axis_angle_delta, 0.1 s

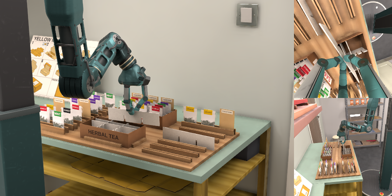R 400 111 119, -2 -3 -100, -80 60 0, 0, tips 0 -7 152, 9 5 153, -6 4 151. Base. Camera -599 -1185 614, 61 75 -27, 77 -64 -1

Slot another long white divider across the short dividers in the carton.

position: -3.8 3.1 -0.1; rotation: 0.10 0.55 0.83 1.8; gripper: 0.5; thumb: 0.0 1.3 -0.8; index: -2.2 -1.2 -1.5; middle: 1.6 -0.9 -1.2
base: 0.0 0.0 0.0
